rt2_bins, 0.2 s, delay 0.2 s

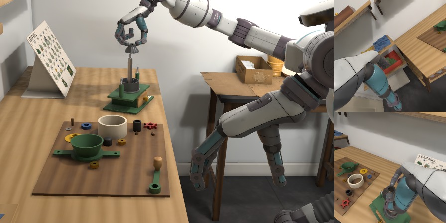R 778 -460 265, -7 34 -94, 98 18 -1, 13, tips 25 34 134, 28 79 136, 9 56 79. L 546 602 290, 0 0 -100, -100 0 0, 119, tips 21 13 152, 30 -130 154, 6 -130 154. Base. Camera 714 1248 665, -5 -93 -37, -100 4 5

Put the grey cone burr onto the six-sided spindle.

0 129 126 124 128 128 128 255 128 128 128 128 128 128 128 128 128 128 128 128 128 128 128 0 128 128 128 128 128 128 128 128 128 128 128 128
